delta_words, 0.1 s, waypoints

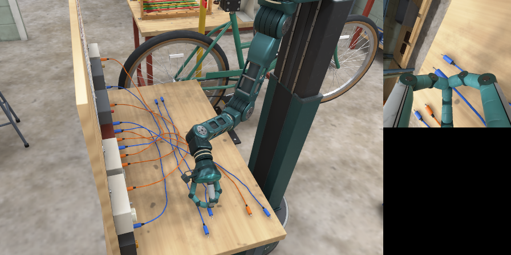R 96 879 602, 12 80 -59, -22 60 77, 1, tips 0 -6 134, 9 5 137, -9 5 137. Base. Camera 938, 3 66 75, 100 -5 0

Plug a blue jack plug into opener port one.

R left 32 up 19 away 27 tipnear 13 cw 16 tipleft 3 close 1t500506496i487493489m514492489 B500500500
